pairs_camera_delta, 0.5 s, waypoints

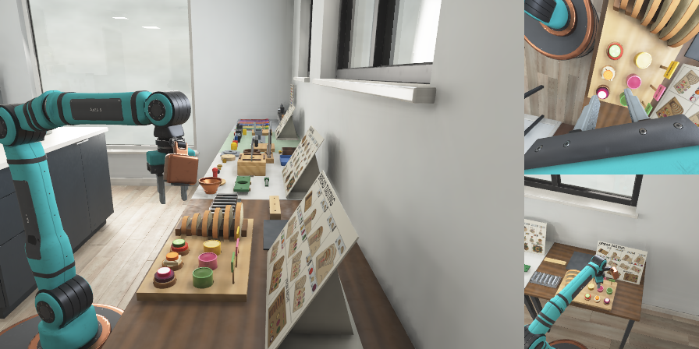R -227 58 900, -1 96 27, 87 -12 47, 45. Base. Camera 520, 1 -96 -27

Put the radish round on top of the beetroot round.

position x=+21 y=-45 z=+134 rotation rx=+0.3 ry=+0.1 rz=-0.4
